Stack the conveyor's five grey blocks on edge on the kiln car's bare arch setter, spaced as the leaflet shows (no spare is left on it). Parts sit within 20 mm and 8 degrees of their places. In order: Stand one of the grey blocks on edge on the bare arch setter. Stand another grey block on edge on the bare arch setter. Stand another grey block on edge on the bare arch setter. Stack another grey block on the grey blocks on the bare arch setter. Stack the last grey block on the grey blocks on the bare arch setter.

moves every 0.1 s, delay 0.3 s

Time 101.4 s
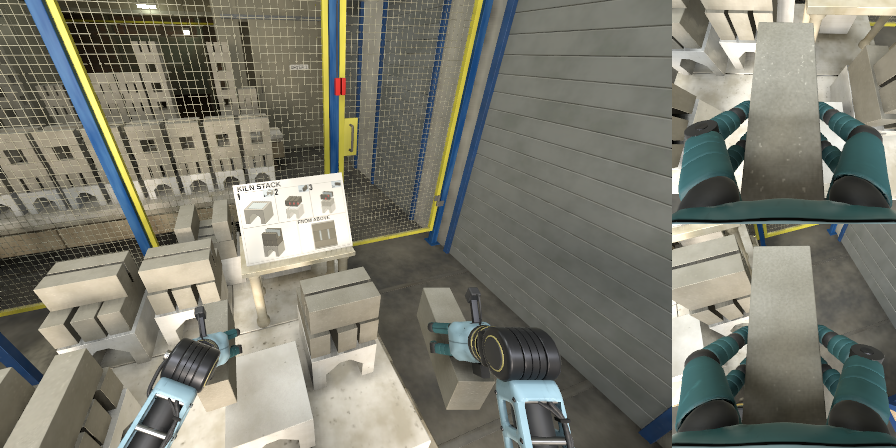C532 R562626343500575567600500500058t518462631i519537631m481537631r481462631e561626239 L430650352477572565595501532058t518537631i519463631m481463631r481537631e424623241 E500531

L502535493e508501505
L502531493e508501507
L502519493e506501507
L501507493e503501506
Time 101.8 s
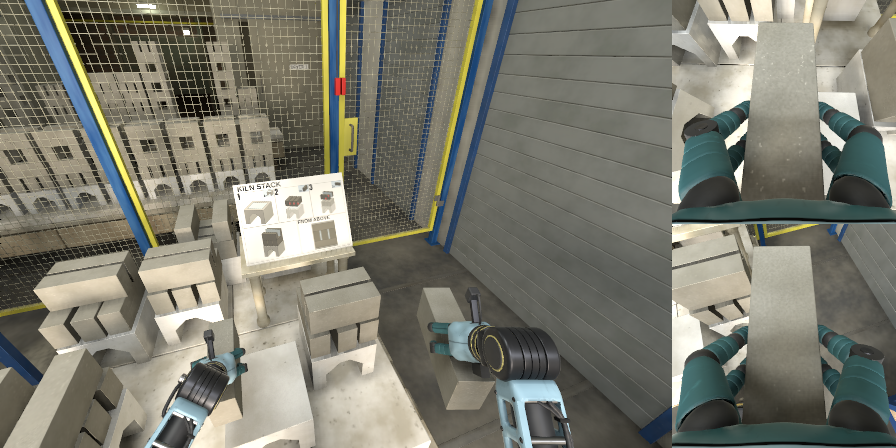C532 R562627343500575567600500500058t518462631i519537631m481537631r481462631e561626239 L430669352477572565595501532058t518537631i519463631m481463631r481537631e426624239 E500531

hold
hold
hold
hold
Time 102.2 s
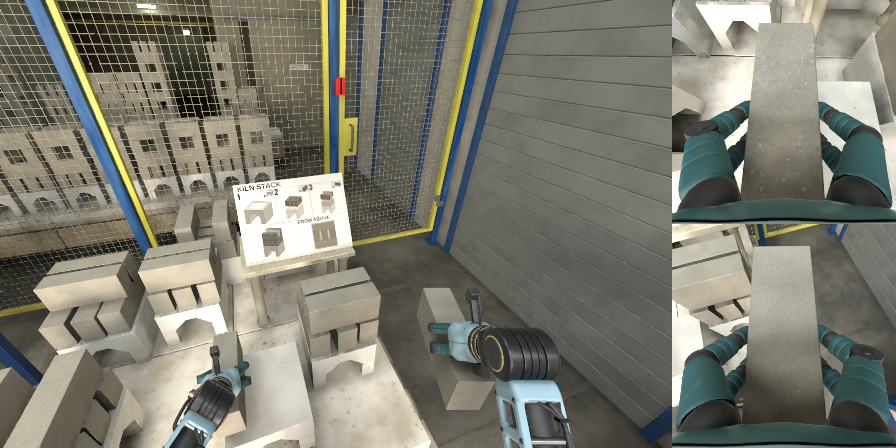C532 R562627343500575567600500500058t518462631i519537631m481537631r481462631e561626239 L430681352477572565595501532058t518537631i519463631m481463631r481537631e428624240 E500531

hold
hold
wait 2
L502488492
L502487492
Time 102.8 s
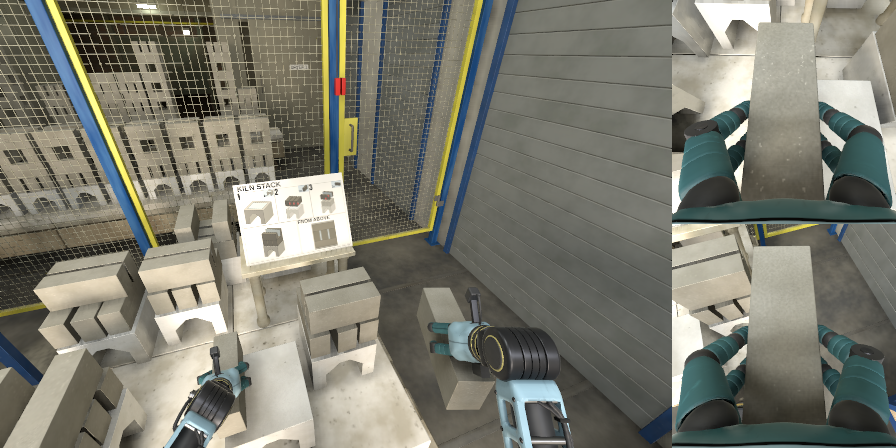C532 R562627343500575567600500500058t518462631i519537631m481537631r481462631e561626239 L430681352477572565595501532058t518537631i519463631m481463631r481537631e428624240 E500531

hold
hold
hold
L501491495
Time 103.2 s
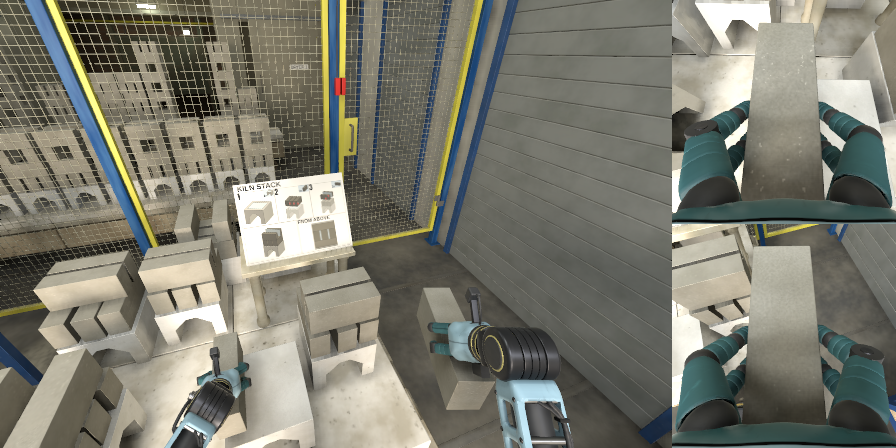C532 R562627343500575567600500500058t518462631i519537631m481537631r481462631e561626239 L430681351477572565595501532058t518537631i519463631m481463631r481537631e428625240 E500531

L501494495
L501499495501499499500
L501503495
L501505496
L501505495
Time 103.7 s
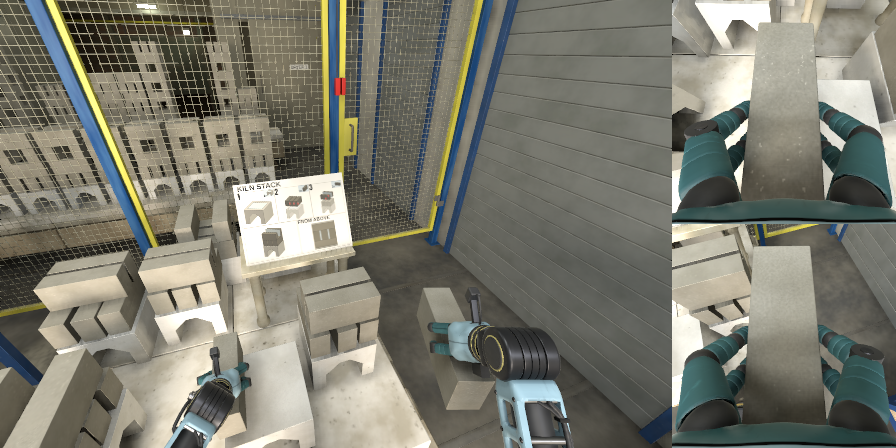C532 R562627343500575567600500500058t518462631i519537631m481537631r481462631e561626239 L430681351477572565595501532058t518537631i519463631m481463631r481537631e428625240 E500531

L501505495
L502504494
L502500494
L501497494
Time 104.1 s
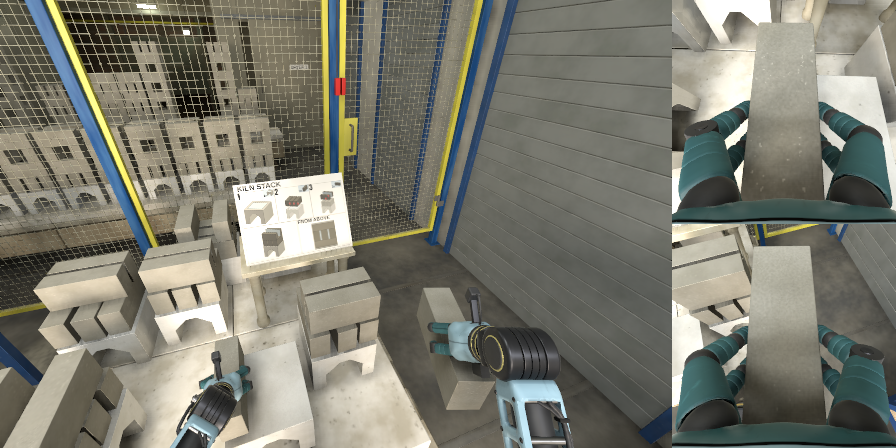C532 R562627343500575567600500500058t518462631i519537631m481537631r481462631e561626239 L430686352478573565594500533058t518537631i519463631m481463631r481537631e430625242 E500531

hold
hold
hold
L500503496t500487498i500522496m500522496r500479496
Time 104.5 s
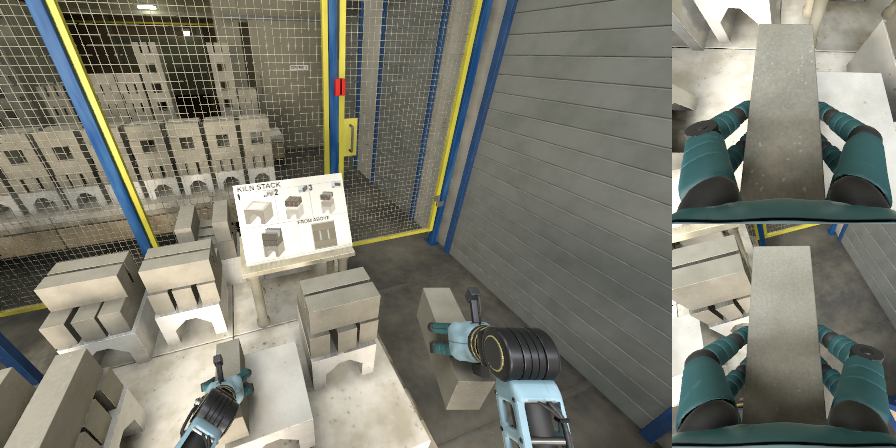C532 R562627343500574567600500500058t518462631i519537631m481537631r481462631e561626240 L430689352477572565594500533058t518537631i519463631m481463631r481537631e431625243 E500531

L500501496t499500500i500501500m500501500r500501500
L500499496500500499500t500502500i500498500m500498500r500502500
L499496496t500504500i500497500m500497500r500504500
L499489496t501506500i500495500m500495500r500506500
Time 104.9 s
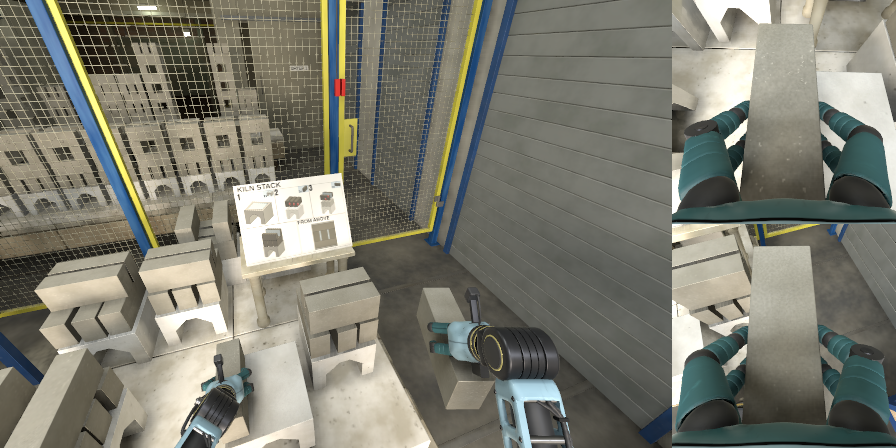C532 R562627344500574567600500500058t518462631i519537631m481537631r481462631e561626241 L430689353477572565594500533059t518538631i519462631m481462631r481537631e430625244 E500531

L499480496i500495500m500495500
L499466496m500497500e491499495
L499454496i500499499m500499500e488499495
L498441496e487498496
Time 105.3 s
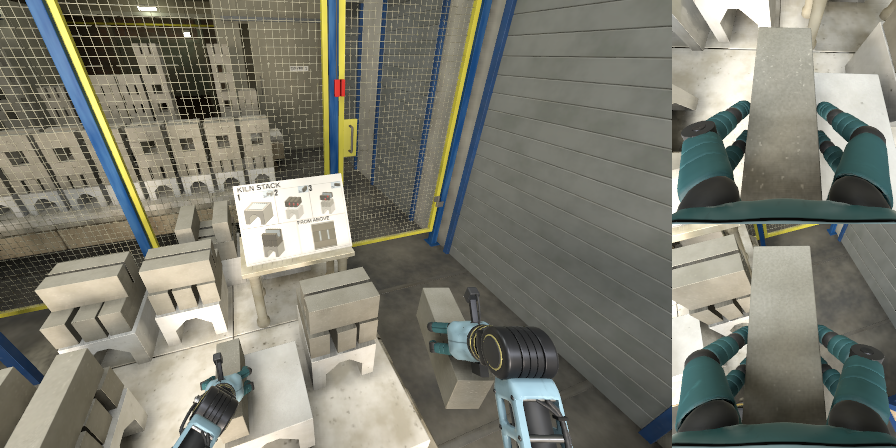C532 R562627344500574567600500500058t518462631i519537631m481537631r481462631e560626241 L430687353478573565594500533069t518543631i519457632m481457631r481542631e430625244 E500531

L498431497e489498500
L496424496e489497503
L495423493e489496506
L489422486501501501500e485495504
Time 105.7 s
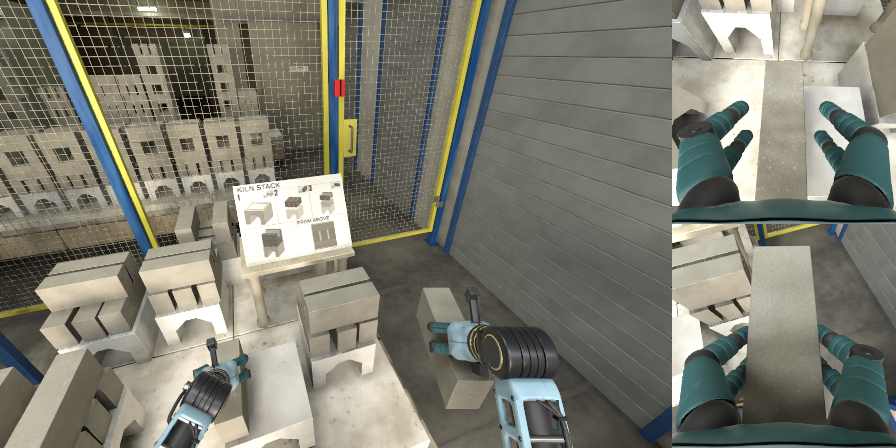C532 R562627344500574567600500500058t518462631i519537631m481537631r481462631e560626241 L430670353478573565594499533073t519545631i519456631m481455631r481544631e426624242 E500531

L484423479502502501500e482494501
L480431476502502501500e481493499
L480443476502502500500e483493499
L485461481
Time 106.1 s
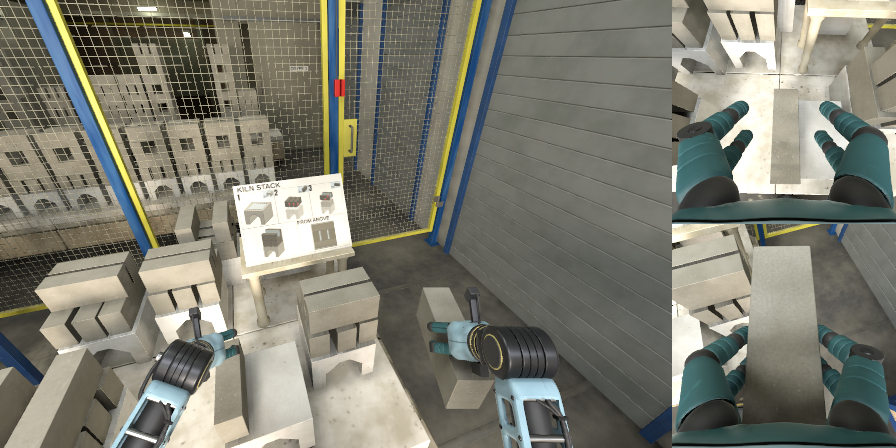C532 R562627344500574567600500500058t518462631i519537631m481537631r481462631e560626241 L428643350478572566595500532073t519545631i519456631m481455631r481544631e421623242 E500531

L490477487
L495489493500500501500
L497495496
hold
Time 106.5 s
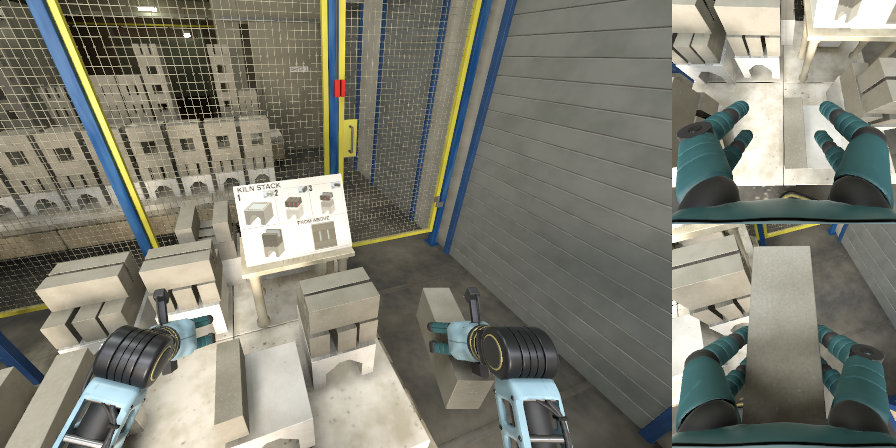C532 R562627344500574567600500500058t518462631i519537631m481537631r481462631e561626241 L422624344480570568596499529073t519545631i519456631m481455631r481544631e415621240 E500531

hold
hold
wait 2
L497500497
L497501498
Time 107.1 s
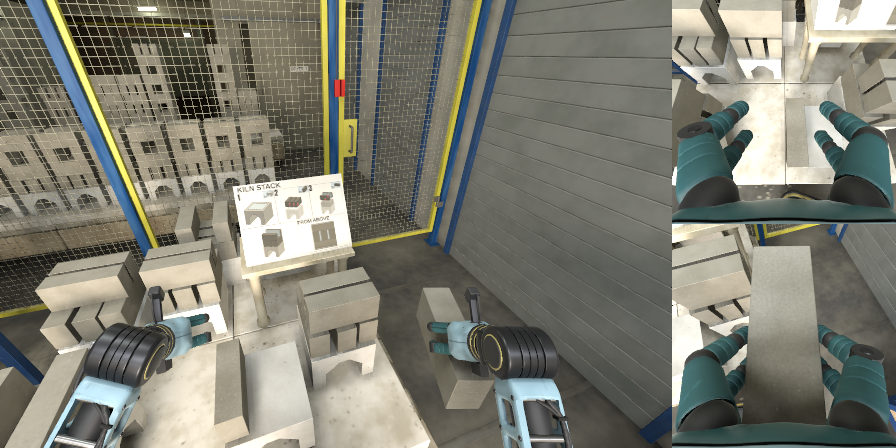C532 R562627344500574567600500500058t518462631i519537631m481537631r481462631e560626241 L421623343479570568596500530073t519545631i519456631m481455631r481544631e415621240 E500531

hold
L498499497
hold
hold
hold
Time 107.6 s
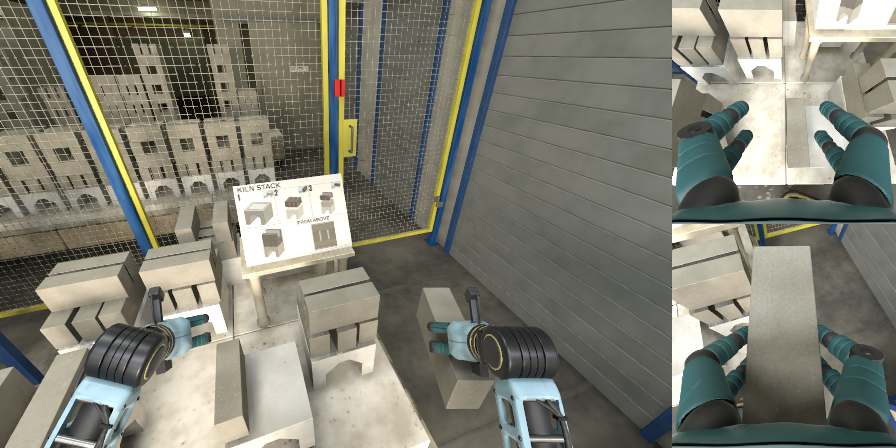C532 R562627344500574567600500500058t518462631i519537631m481537631r481462631e560626241 L421623343479570568596500530073t519545631i519456631m481455631r481544631e415621240 E500531

B500503505
B499510515
B497519530
B496529544
R491481492 B495537556
B494542565
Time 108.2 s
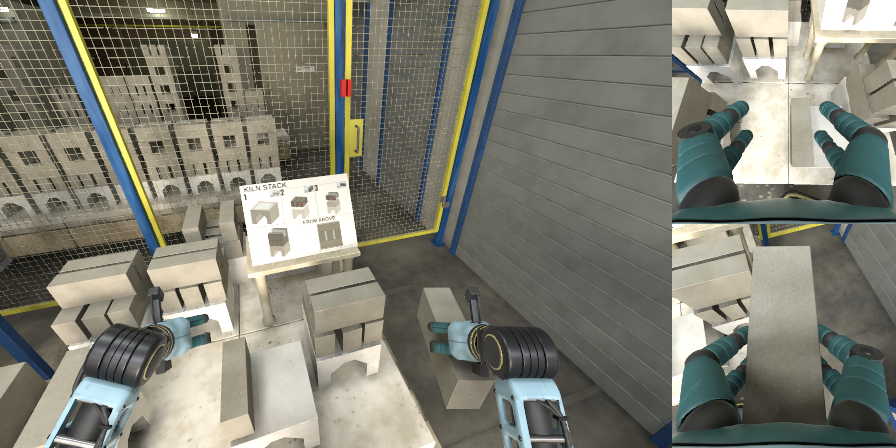C532 R561627344500574567600501500058t518462631i519537631m481537631r481462631e560626241 L420623343479570568596501530073t519545631i519456631m481455631r481544631e414621241 E500531

B493546571
B492547573
B492546571
B493542566
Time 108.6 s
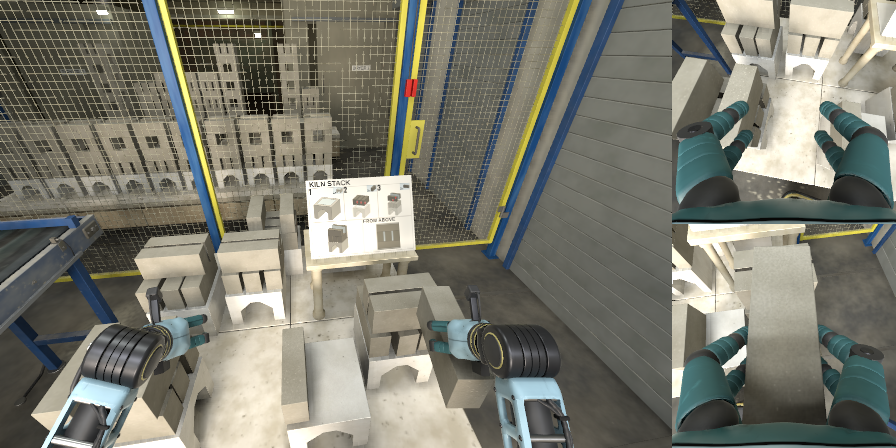C532 R561625343500574567600500500058t518462631i519537631m481537631r481462631e564626240 L420623343479570568596500530073t519545631i519456631m481455631r481544631e418621242 E500531

B494537558
B496531547
B497523534
B498512520
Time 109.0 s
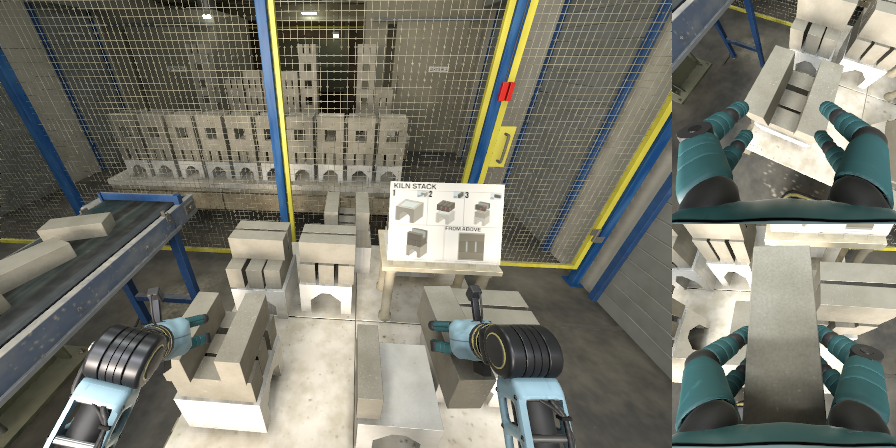C532 R562625343500574567600500500058t518462631i519537631m481537631r481462631e564626240 L421623343479570568596500529073t519545631i519456631m481455631r481544631e418621242 E500531

hold
hold
hold
hold
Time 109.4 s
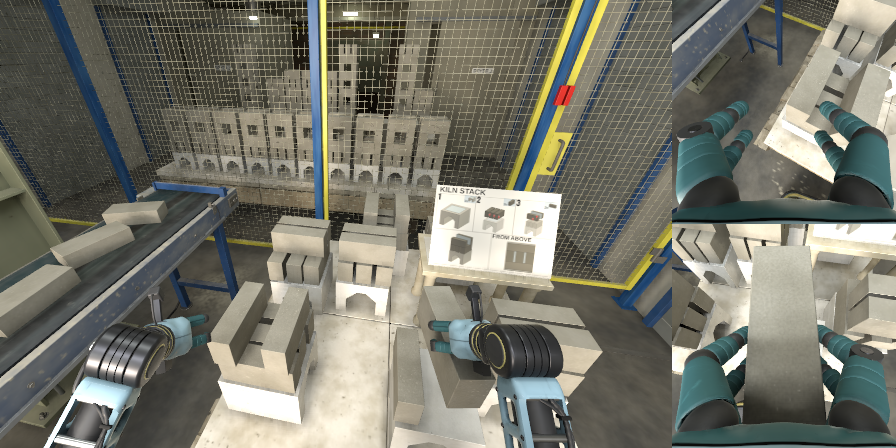C532 R563624343500574567600500500058t518462631i519536631m481537631r481462631e563626242 L422623343480570568596499529073t519545631i519456631m481455631r481544631e417621240 E500531

hold
hold
hold
hold
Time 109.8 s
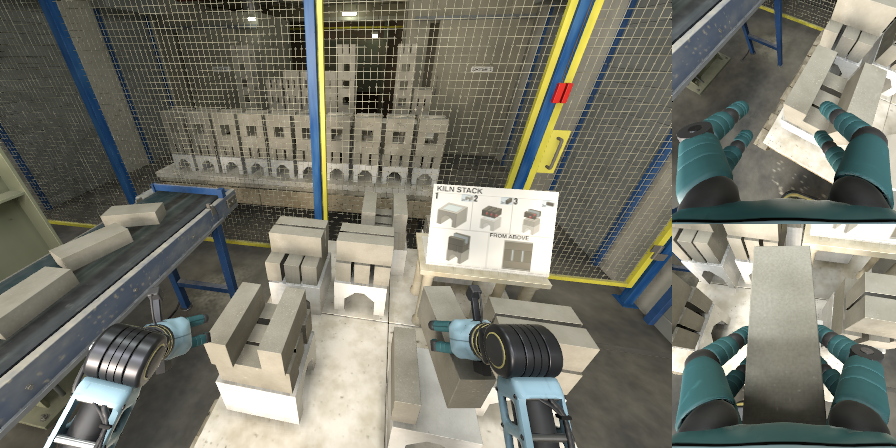C532 R562625343500574567600501500058t518462631i519537631m481537631r481462631e560626242 L421623343479570568596500530073t519545631i519456631m481455631r481544631e414621240 E500531

hold
R502492496
R507492498501501500500
R519494504501504500500
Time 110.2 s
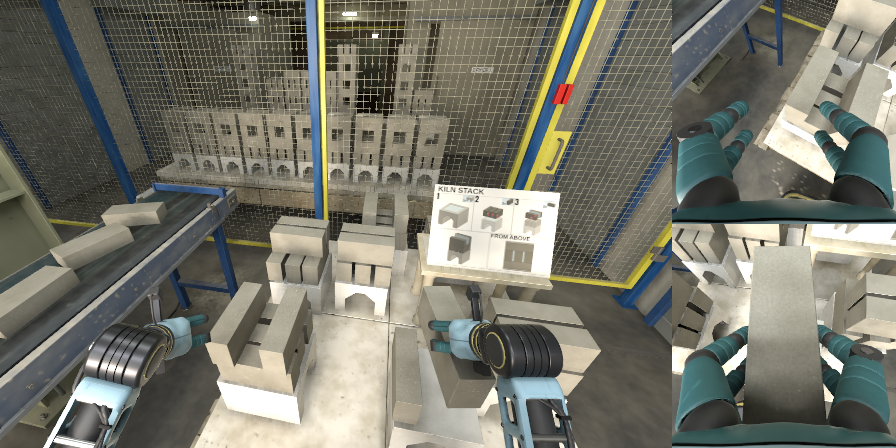C532 R562625343500574567600500500058t518462631i519537631m481537631r481462631e560626242 L421623343479570568596500530073t519545631i519456631m481455631r481544631e415621240 E500531

R533496509501506500500
R545498514501508499500
R550499516501509499500
R551502516501509499500
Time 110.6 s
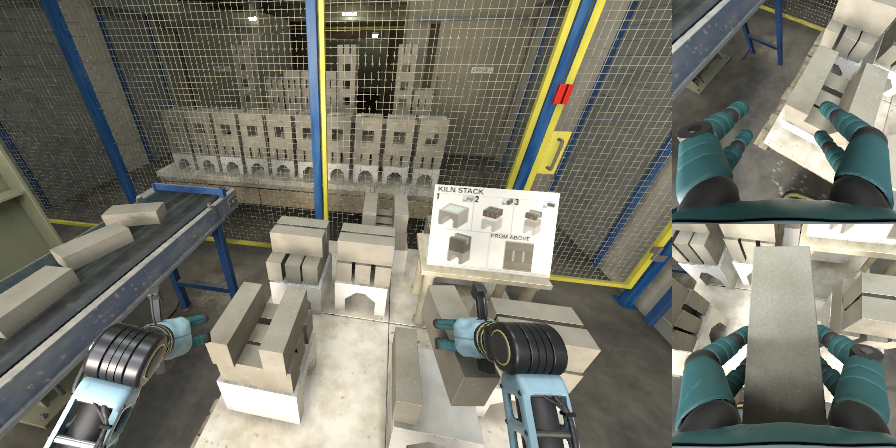C532 R566626345501574567600501497058t518462631i519537631m481537631r481462631e562626243 L421623343479570568596500530073t519545631i519456631m481455631r481544631e415621240 E500531

R548505514501509500500e516494515
R536514509501507500500e513496508
R523522504501505499500e507499501
R510531499e501502494
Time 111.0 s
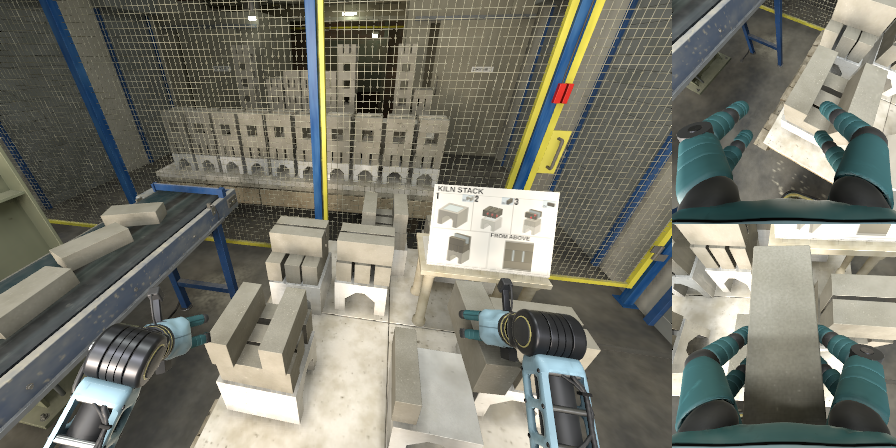C532 R584630352508575566599501487058t518462631i519537631m481537631r481462631e565624248 L421623343479570568596500530073t519545631i519456631m481455631r481544631e414621240 E500531

R502536496e498503491
R498539495e497503490
R497540494e497502492
R498540495e497501495
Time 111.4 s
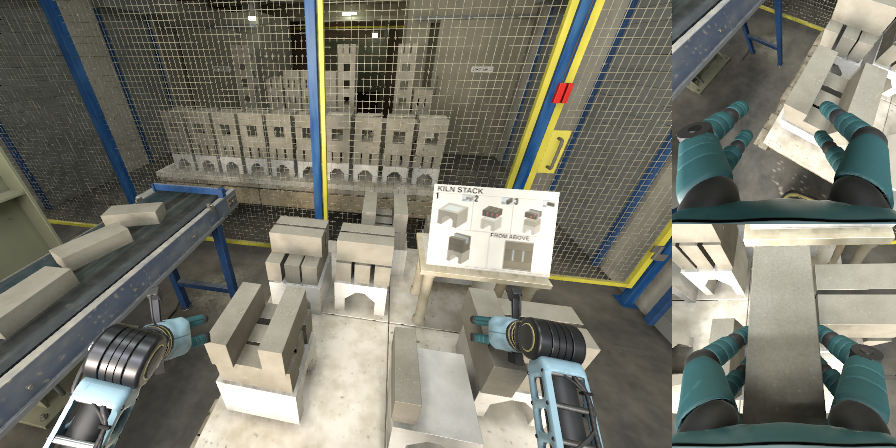C532 R593642356512575566598501481058t518462631i519537631m481537631r481462631e568624249 L421623343479570568596500530073t519545631i519456631m481455631r481544631e414621240 E500531

R498540494e498501497
R497538495e498500500
R497536494e499500502
R497532495e500500505
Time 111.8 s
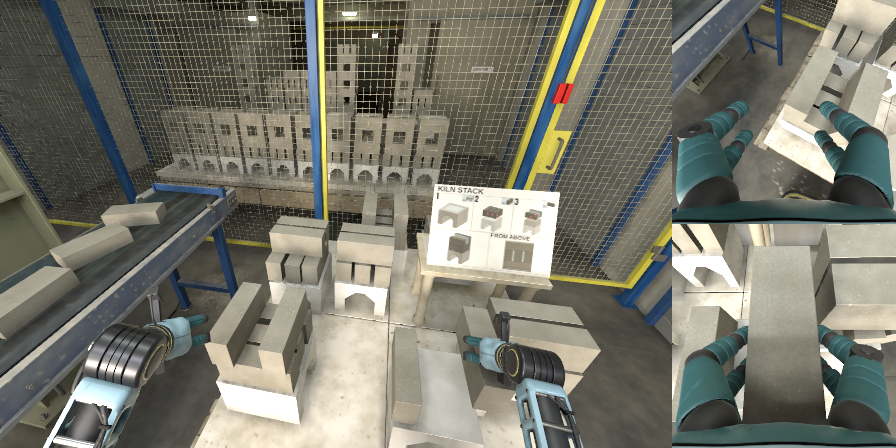C532 R593660356512575565598500481058t518462631i519537631m481537631r481462631e567625245 L421623343479570568596500530073t519545631i519456631m481455631r481544631e414621240 E500531

R497527495e501500506
R497517495e501500506
R498506495e501500505
R498496495e501500503
